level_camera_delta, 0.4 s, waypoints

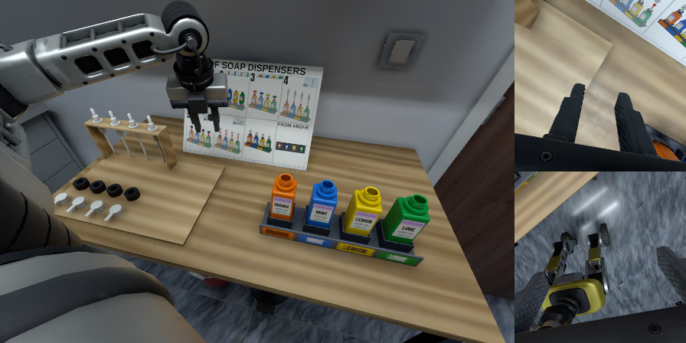R 331 26 5, 0 100 0, 80 0 -60, 110. L -117 271 459, -2 96 26, 100 0 8, 32. Base. Head 37 42. Camera 470, 0 67 74, 100 0 0

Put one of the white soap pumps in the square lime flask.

R500500500 L353493568508496501500 B500500500 E499499
